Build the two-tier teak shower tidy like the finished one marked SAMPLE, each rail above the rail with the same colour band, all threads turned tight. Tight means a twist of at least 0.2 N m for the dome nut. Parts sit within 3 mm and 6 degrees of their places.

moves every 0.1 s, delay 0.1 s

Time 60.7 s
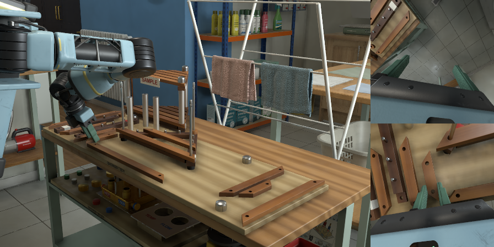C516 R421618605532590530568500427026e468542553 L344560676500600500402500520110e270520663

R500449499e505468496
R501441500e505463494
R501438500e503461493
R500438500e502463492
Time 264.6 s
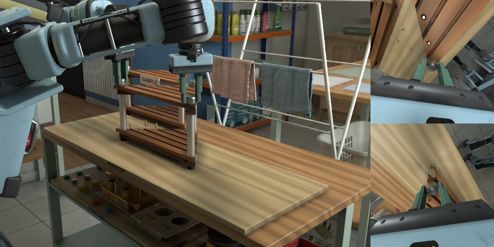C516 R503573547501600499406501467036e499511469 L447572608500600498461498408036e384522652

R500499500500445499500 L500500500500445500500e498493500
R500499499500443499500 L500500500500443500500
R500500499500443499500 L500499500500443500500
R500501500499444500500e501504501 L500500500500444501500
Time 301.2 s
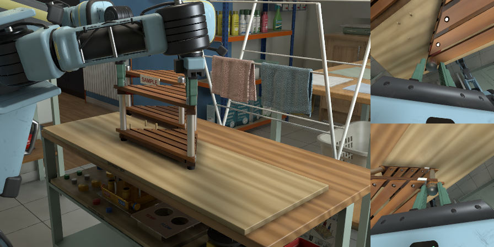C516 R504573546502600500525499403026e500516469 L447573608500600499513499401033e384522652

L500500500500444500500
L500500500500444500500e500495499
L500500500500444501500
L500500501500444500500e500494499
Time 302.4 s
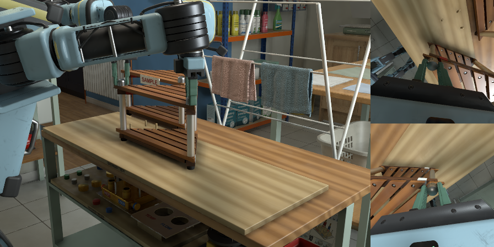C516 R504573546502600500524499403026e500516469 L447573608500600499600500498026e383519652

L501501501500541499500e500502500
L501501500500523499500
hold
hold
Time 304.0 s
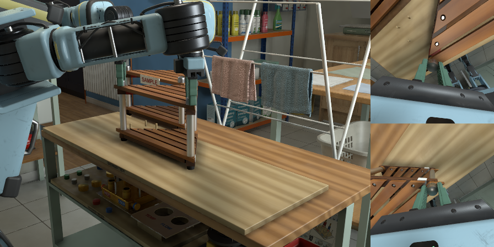C516 R504573546501600500524499403026e500516469 L447573608500600499492499400025e384522652

L500500498499477500510
L500500498500453500508
L500500499500443500500e499495500
L500500500500443500500
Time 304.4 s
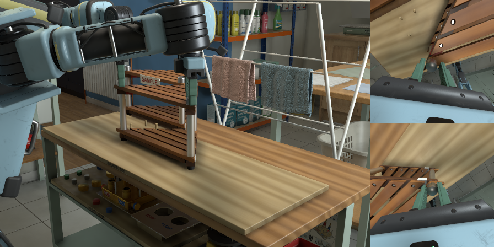C516 R504573546501600500524499403026e500516469 L447573608500600499525499403035e384522652

L500499501500444500500
L500500501499444500500e498494500
L500500501499442500500
L500500500500442501500
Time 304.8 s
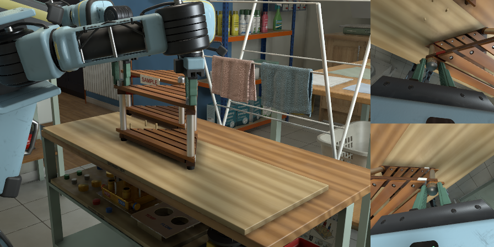C516 R504573546501600500524499403026e500516469 L447573608500600499590499456033e383519652

L500500500500441501500e501496499
L500500500500442500466
L500500501500473500500
L500500500500516500500
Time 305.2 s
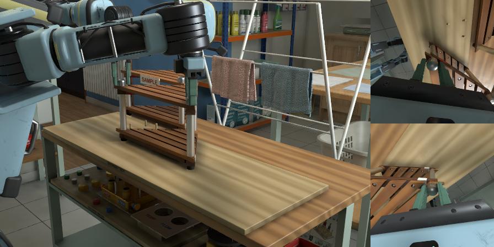C516 R504573546501600500524499403026e500516469 L447573608500600499591501541026e383518652

L500500500500541500500e502501499
L500501500500548500500
L500501501500548500500
L501501501500547500500e501503500
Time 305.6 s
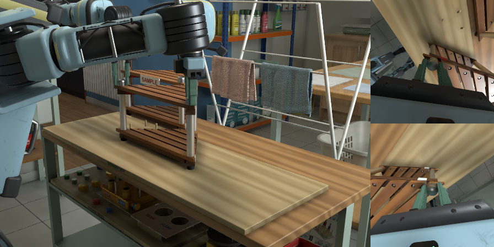C516 R504573546501600500524499403026e500516469 L447573608500600499600500499026e383519652

L501501501500534499500
L501501500500516499500
hold
hold
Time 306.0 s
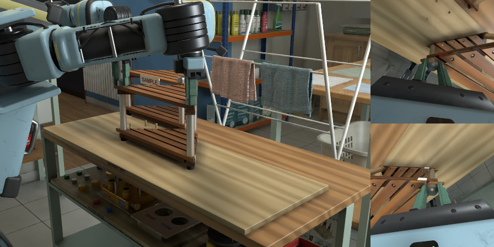C516 R503573546501600500524499403026e500516469 L447573608500600499588500453027e383520652

L501500499500523500500
L501500499500546500500
L502500499499554500500e501503500
L502500499499550500500
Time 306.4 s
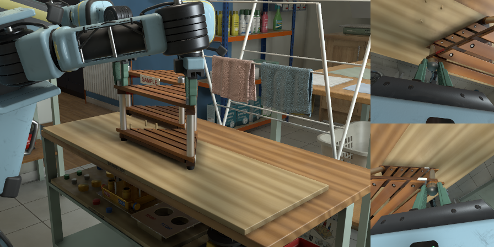C516 R503573546501600500524499403026e500516469 L446573608500600499567500426026e383521652

L502500499500533499500
hold
hold
hold
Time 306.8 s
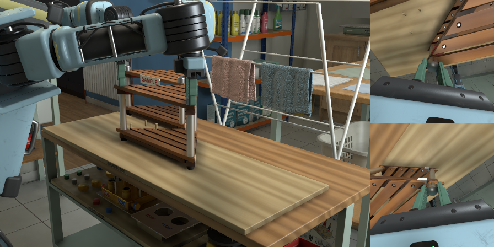C516 R504573546501600500524499403026e500516469 L447573608499600499526500403026e384521652

R500500501500500500510 L501500498499501500510
hold
hold
hold
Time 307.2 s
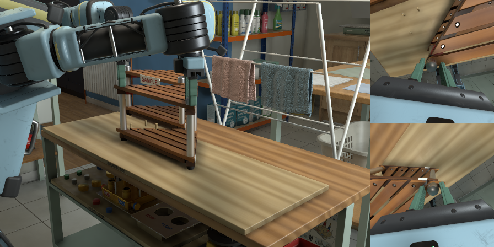C516 R503573547501600500524499403036e500516469 L447573608499600499525499403036e384522652

hold
hold
R500487500 L500487500
R500472500 L500472500
R500459499 L500459500e498476497
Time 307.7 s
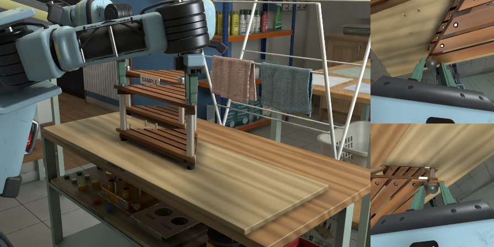C516 R504569547501600500524499403036e500515469 L447569608500600499525499403036e384521652

R500455499500500500524 L499455500500499500524
R500461500 L499461500
R500476500 L500475500
R500488501 L501488500
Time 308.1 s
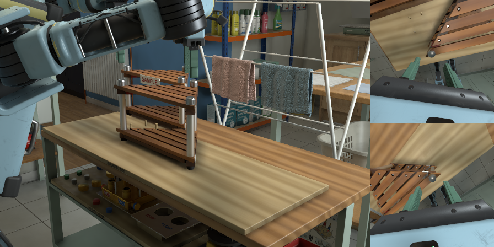C516 R503553546502600500524499403061e498508469 L447552608500600499526499403060e383512650

Re498494500 L501496500
hold
hold
hold
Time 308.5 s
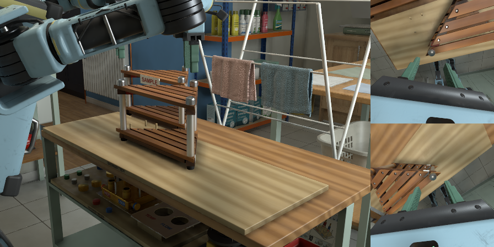C516 R503550547502600500524499403060e497505469 L447550608500600499526499403060e383510650

hold
hold
hold
R500504499500493500477 L500502500500493500477
R500509499500486500500 L500506501500484500500
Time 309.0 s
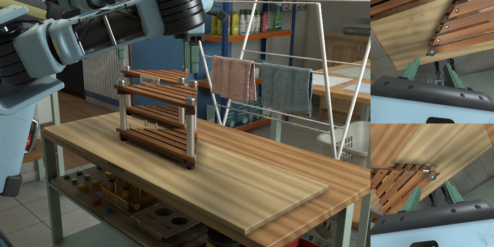C516 R503551547502600500524499403060e497505469 L447550608500600499526499403060e384510650

R500516500500478501500 L500510501500474500500
R500519501500472501500 L500511501500466500500
R500522500500468500500 L500513501500463500500e498499501
R499522500500467500500 L500513500500461500500
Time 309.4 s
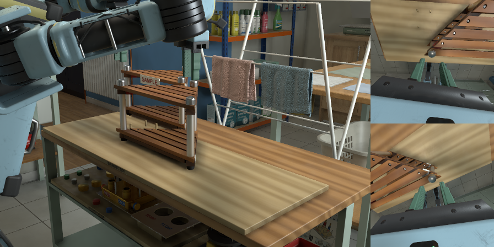C516 R504557546500600500553499415037e498510469 L447554608500600499559499419037e383511650

R499519500499472500500 L499513500500461500500
R500515500500478500500e501505500 L499512501500461500500
R500517500500487500500 L499514501500460500500
R500518500500495500500 L500513501500461500500e499499500
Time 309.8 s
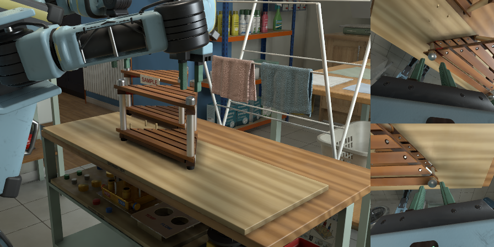C516 R503565546500600499584499445037e499515469 L447560608500600499594499466037e382511651

R500517500 L500512501500466500500e499499500
R500515500 L500510500500472500500
R500510500 L500513500500481500500
R500502500 L500516500500491500500
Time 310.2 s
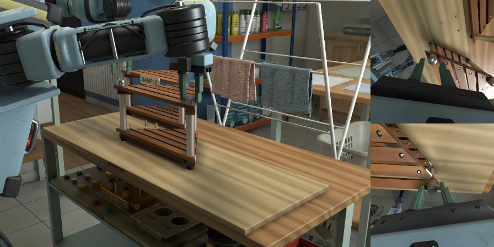C516 R503573547500600499586499449037e500518469 L447565609500600499599500517037e382512651

L499518500
R500500500500500500463 L500516500500500500463
R500500500 L500510500
L500504500500500500500
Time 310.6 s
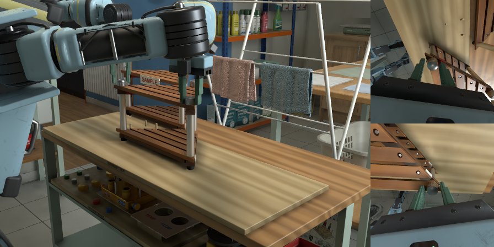C516 R503573546500600499586499449036e500518469 L447572609500600499597500525029e382515652

hold
hold
hold
R500500500500525500500 L500502500500525500500e500500500
R500500500500550500500 L500502500500549500500
